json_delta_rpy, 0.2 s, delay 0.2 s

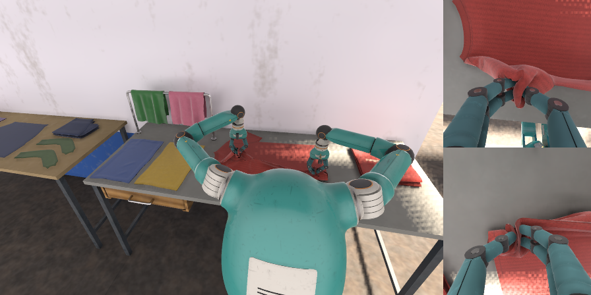R 495 -166 876, 0 0 -100, 0 100 0, 3, tips 0 -10 143, 12 11 145, -12 11 146. L 500 246 956, 3 1 -100, 6 -100 0, 1, tips 0 10 144, 12 -9 146, -12 -8 146. Base. Camera -534 40 1683, 80 23 -55, 24 -97 -6

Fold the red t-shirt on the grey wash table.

{"right": {"grip": 0.00}, "left": {"position": {"x": 0.4, "y": -0.2, "z": 0.1}, "grip": 0.00}}
